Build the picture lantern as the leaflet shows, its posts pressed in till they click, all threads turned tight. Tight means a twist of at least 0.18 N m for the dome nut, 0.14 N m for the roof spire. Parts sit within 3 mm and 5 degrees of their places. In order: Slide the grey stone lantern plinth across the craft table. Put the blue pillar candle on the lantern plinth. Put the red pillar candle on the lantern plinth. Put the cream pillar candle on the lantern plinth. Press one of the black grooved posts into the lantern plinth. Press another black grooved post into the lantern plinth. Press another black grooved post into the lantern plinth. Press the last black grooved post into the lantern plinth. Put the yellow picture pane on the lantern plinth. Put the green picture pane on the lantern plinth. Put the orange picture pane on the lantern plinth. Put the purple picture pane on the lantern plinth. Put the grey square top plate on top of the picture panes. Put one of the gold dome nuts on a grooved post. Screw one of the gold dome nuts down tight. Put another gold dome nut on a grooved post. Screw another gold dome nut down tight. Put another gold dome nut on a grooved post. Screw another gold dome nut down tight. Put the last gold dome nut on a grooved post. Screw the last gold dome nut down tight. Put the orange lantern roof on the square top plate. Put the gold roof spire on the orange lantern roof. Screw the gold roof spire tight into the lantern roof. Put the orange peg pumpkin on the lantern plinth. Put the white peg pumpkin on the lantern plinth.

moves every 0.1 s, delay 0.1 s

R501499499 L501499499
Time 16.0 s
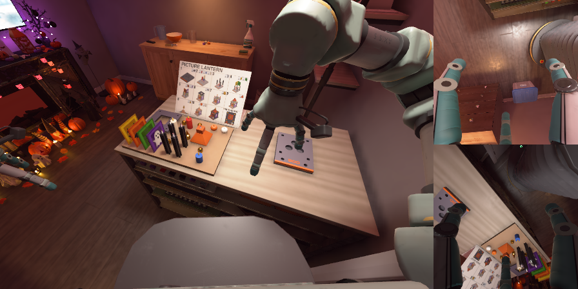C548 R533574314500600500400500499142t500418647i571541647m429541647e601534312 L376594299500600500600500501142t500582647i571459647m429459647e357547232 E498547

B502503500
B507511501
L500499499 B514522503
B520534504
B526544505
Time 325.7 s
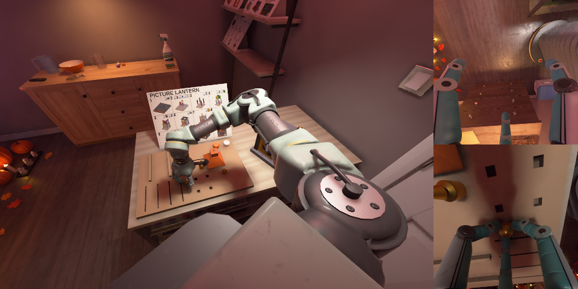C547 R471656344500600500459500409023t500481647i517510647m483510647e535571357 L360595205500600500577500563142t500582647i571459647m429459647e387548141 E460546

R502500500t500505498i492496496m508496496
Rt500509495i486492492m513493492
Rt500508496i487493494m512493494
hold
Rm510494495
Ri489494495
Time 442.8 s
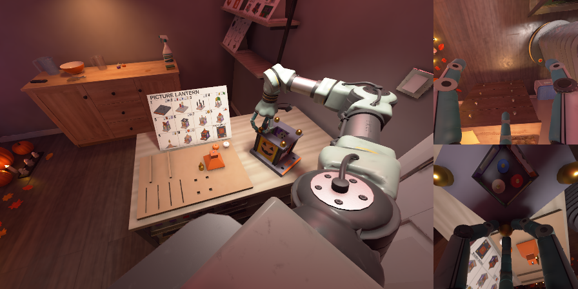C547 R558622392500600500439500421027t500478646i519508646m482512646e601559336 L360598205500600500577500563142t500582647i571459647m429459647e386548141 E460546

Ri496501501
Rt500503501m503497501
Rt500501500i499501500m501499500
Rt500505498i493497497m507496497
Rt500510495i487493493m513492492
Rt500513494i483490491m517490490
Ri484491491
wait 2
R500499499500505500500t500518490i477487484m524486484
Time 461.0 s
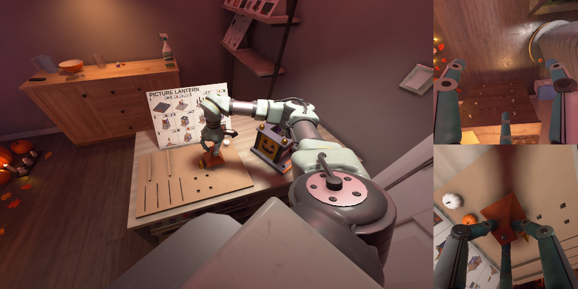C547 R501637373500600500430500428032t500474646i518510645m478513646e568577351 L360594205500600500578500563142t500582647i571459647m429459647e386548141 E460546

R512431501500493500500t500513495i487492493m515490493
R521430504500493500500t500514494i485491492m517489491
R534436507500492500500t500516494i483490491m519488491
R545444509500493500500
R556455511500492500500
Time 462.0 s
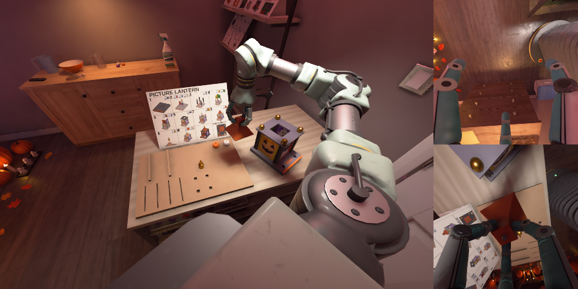C547 R531600380500600500445499417031t500475646i517510645m478514646e589556345 L360594205500600500577500563142t500582647i571459647m429459647e386548141 E460546

R571479515500492500500
R571480514500492499500
R571482514500492499500
R570486514501493499500
R568498514500493500500
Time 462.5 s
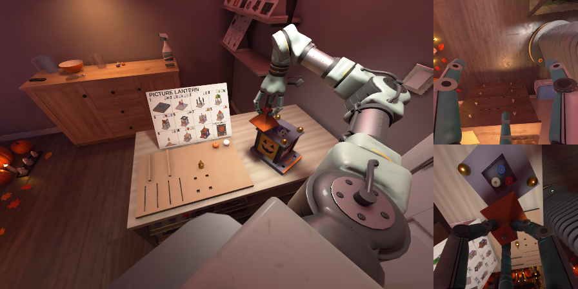C547 R559593385500600499454499411031t500475646i517510645m478514646e602553335 L360594205500600500577500563142t500582647i571459647m429459647e386549141 E460546

R563511513500493500500
R547524509500493500500
R530530505
R514524502
hold
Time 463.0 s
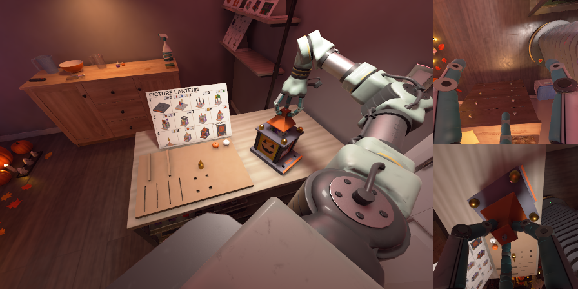C547 R578599389500600499461499408031t500475646i517510645m478514646e609553328 L359594205500600500577500563142t500582647i571459647m429459647e385549141 E460546

hold
hold
Rt500516493i484492492m518486490
hold
R501499498
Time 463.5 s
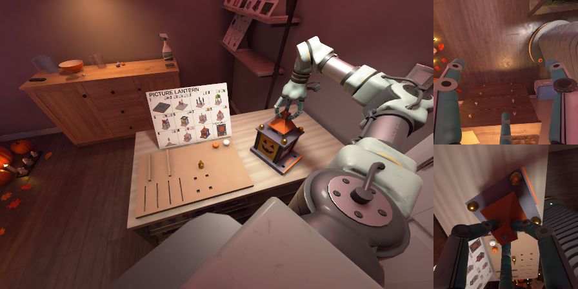C547 R579602390500600500461499408031t500475646i517511645m478513646e610554327 L360594205500600500577500563142t500582647i571459647m429459647e386549141 E460546

R501505498502499500500
R502511497
R502511497502499501500
hold
R500502498501500501500
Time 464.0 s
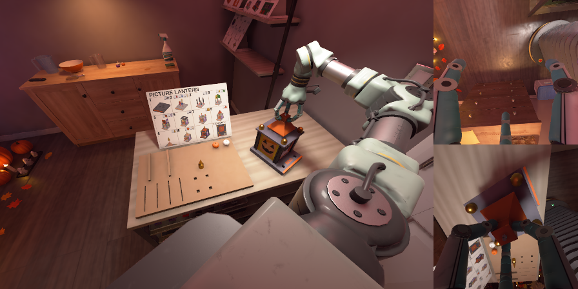C547 R579605389499600501462501407031t500475646i517511645m478513646e611554326 L359594205500600500577500563142t500582647i571459647m429459647e386549141 E460546

hold
R500498499
hold
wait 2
R500500498
R500502498
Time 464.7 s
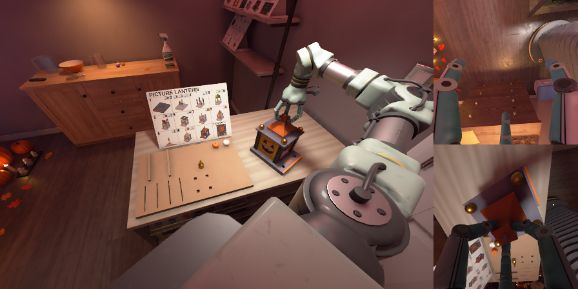C547 R579605389499600502462501407031t500475646i517511645m478513646e611554325 L359594205500600500577500563142t500582647i571459647m429459647e386549141 E460546

R500504498
R501505499
R501506499
R501505499
hold
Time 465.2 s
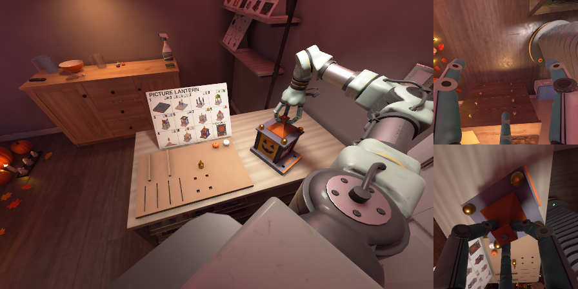C547 R580607389499600502462501407031t500475646i517511645m478513646e611554325 L359594205500600500577500563142t500582647i571459647m429459647e386549141 E460546

hold
Ri485492493m519487490
R501499499
hold
R500499499
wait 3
Rt500515494i487493494m517488491
Rt500507498i494497498m508494497
Rt500499500i501500500m500500501
R500497499t500498500i501501500m499501500
R500486499t500497500i502502500m498501500
R497474498500499500500t500501499i499500499m500500499
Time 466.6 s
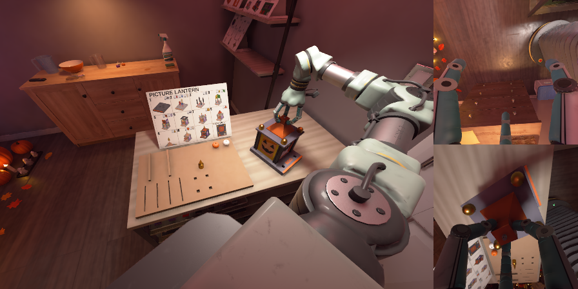C547 R579607389499600502462501407035t500473646i519511646m477514647e611554325 L359594205500600500577500563142t500582647i571459647m429459647e386549141 E460546

R484468494500494500500i499500500
R467473489500489499500i499499500
R450490484500484499500t500501500i503501500m501499500
R440507482500481499500t500500501i504502501
R436520480500480500500m500499501
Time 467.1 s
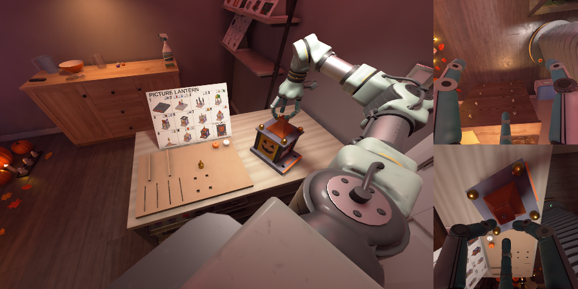C547 R572599387499600502471502404034t500474646i519512646m477515646e609553328 L359594205500600500577500563142t500582647i571459647m429459647e385549141 E460546

R434526480500480500500i503501501
R435527479500480500500
R434528479499480500500
R434528479499480500500
R434528479499480500500
